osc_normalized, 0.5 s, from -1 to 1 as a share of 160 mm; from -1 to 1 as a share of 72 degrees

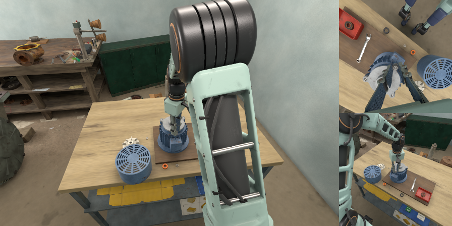R 507 38 176, -1 -1 -100, -79 61 0, 22. Base. Head -7 40. Camera 4 125 710, 76 -9 -65, -11 -99 0

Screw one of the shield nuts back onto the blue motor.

[0.000, 0.000, 0.000, 0.014, 0.002, 0.806, 0.68, 0.000, 0.000, 0.000, 0.000, 0.000]
